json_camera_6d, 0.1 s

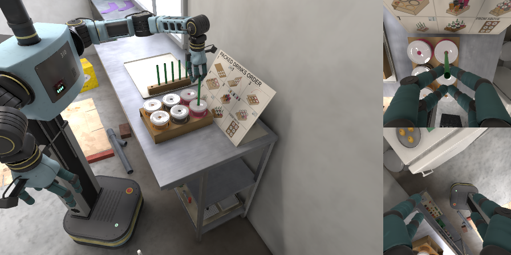R -334 163 557, -1 71 71, -100 -5 3, 84, tips 18 -50 132, 19 50 131, -19 50 131, -19 -50 131. L 20 -217 997, -1 71 70, 46 63 -63, 6, tips 18 11 131, 19 -11 131, -19 -5 131, -19 7 131. Base. Camera 1698, 1 -71 -70
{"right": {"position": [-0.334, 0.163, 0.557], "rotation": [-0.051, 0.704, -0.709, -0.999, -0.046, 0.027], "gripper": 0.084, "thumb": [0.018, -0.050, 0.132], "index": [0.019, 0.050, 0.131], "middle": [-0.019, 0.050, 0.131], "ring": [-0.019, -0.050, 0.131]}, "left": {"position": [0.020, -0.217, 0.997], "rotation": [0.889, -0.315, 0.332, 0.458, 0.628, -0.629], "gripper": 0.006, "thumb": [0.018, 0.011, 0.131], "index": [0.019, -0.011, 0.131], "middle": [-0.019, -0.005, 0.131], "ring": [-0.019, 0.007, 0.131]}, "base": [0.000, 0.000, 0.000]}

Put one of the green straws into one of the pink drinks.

{"right": {"position": [-0.334, 0.163, 0.557], "rotation": [-0.051, 0.703, -0.710, -0.999, -0.045, 0.027], "gripper": 0.084, "thumb": [0.018, -0.050, 0.132], "index": [0.019, 0.050, 0.131], "middle": [-0.019, 0.050, 0.132], "ring": [-0.019, -0.050, 0.131]}, "left": {"position": [0.019, -0.188, 1.027], "rotation": [0.889, -0.314, 0.334, 0.458, 0.625, -0.633], "gripper": 0.000, "thumb": [0.018, 0.007, 0.129], "index": [0.019, -0.007, 0.130], "middle": [-0.019, 0.000, 0.129], "ring": [-0.019, 0.002, 0.129]}, "base": [0.000, 0.000, 0.000]}
